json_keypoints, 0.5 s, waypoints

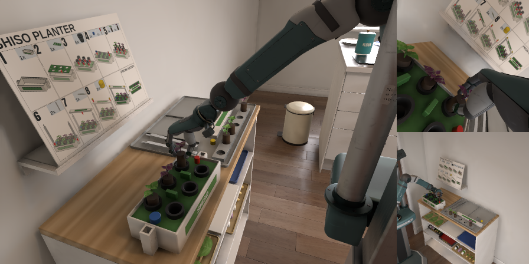R -6 615 984, -1 9 -100, -8 99 9, 22, tips 15 28 124, 21 65 125, 4 65 125. Base. Camera -554 256 1438, 76 41 -51, 45 -89 -4
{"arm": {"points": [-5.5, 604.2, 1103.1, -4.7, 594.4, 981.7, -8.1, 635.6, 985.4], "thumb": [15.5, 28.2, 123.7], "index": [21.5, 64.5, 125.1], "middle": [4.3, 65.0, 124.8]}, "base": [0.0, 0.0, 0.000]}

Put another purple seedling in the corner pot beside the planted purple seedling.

{"arm": {"points": [-5.5, 603.4, 1077.1, -5.7, 600.8, 956.4, -7.9, 627.7, 958.8], "thumb": [15.3, 30.9, 123.3], "index": [21.3, 63.5, 125.0], "middle": [3.7, 63.9, 124.6]}, "base": [-0.1, 0.0, -0.001]}
